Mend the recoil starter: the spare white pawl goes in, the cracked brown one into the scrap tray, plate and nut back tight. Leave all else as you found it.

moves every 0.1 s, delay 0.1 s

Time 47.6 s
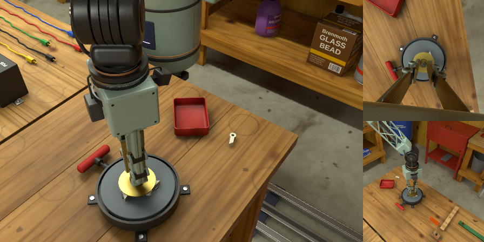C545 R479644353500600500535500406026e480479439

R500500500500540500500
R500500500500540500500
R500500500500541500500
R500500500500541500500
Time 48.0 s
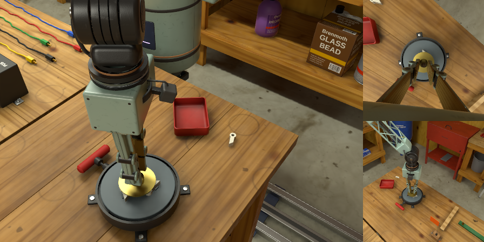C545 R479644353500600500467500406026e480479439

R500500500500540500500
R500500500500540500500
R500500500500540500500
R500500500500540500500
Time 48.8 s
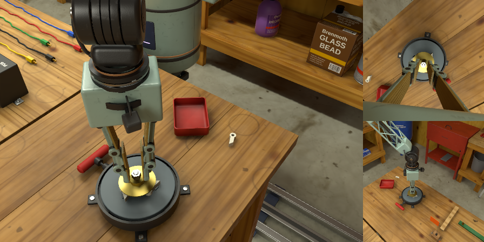C545 R479644353500600500400500500026e480479439

R500500500500540500500
R500500500500540500500
R500500500500541500500
R500500500500541500500
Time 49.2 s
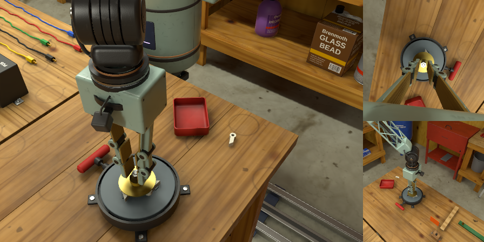C545 R479644353500600500414499552026e480479439

R500500500499540500500
R500500500499540500500
R500500500500540500500
R500500500500540499500
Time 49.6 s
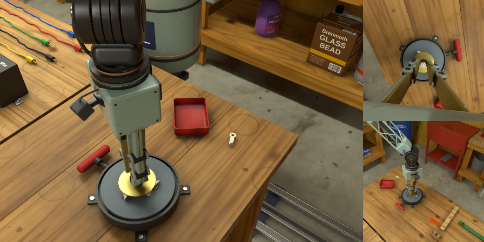C545 R479644353499600500468500595026e480479439

R500500500500541499500
R500499500500541500500
R501500500500540500500
R501500500500540500500
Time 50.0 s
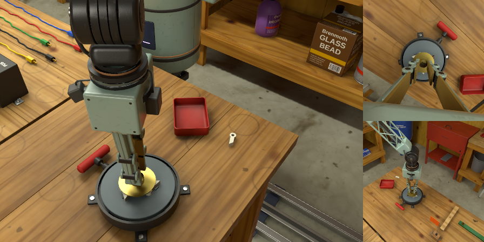C545 R479644353500600500521500598026e480479439

R500500500500540500500
R500500500500535500500
R500500500500520500500
R500500500500506500500
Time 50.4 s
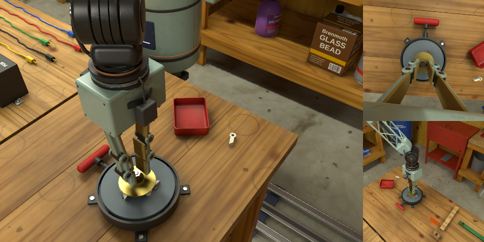C545 R479644353500600500570500571026e480479439

hold
R500500500500500500474
hold
hold
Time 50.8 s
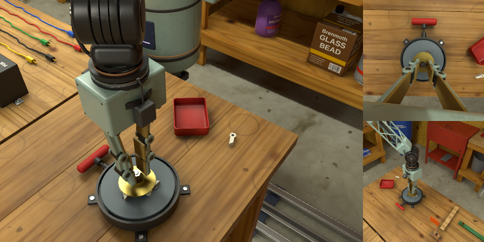C545 R479644353500600500571500571020e480479439

hold
hold
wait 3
R500500501500482500500
R500500501500465500500
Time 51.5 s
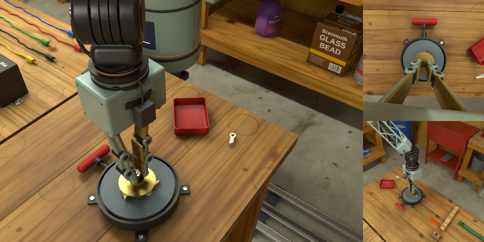C545 R479644353500600500568500573016e480478439

R500500501500459500500
R500500501500459500500
R500500501500459500500
R500500501500459500500
